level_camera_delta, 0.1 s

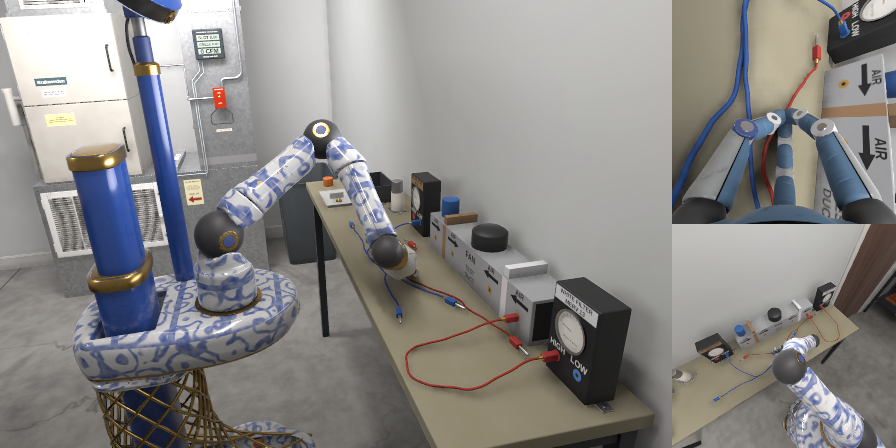R 162 590 1179, 27 55 79, 91 -42 -2, 0, tips 0 -5 148, 6 4 149, -6 5 149. Base. Camera 610, -2 36 93, 100 5 0

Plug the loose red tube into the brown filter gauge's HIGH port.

R499500499500500500500t500508496i490493494m509493494 B500500500
